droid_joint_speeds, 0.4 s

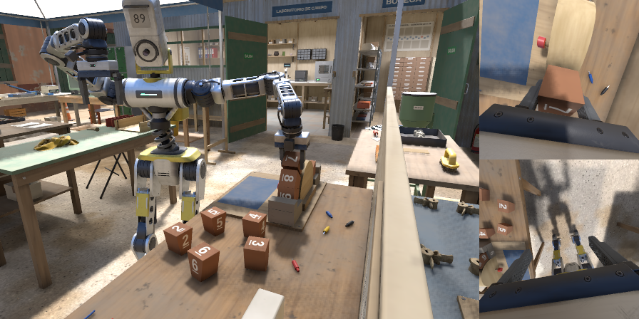R joints 124 8 -96 74 -57 98 -114, 427 9 409, 0 0 -100, 0 -100 0, 110. L joints 46 102 -60 88 -87 88 -25, 254 606 173, -21 5 -98, 24 97 0, 58. Torso joints 460. Base. Camera 1284 630 507, -93 -20 -30, -20 98 -1

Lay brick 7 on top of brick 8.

[0.00, -0.01, 0.00, -0.01, 0.00, 0.00, -0.01, 0.00, -0.03, -0.03, -0.05, -0.02, 0.00, -0.08, 0.00, 0.26, 0.000, 0.000, 0.000, 0.000]
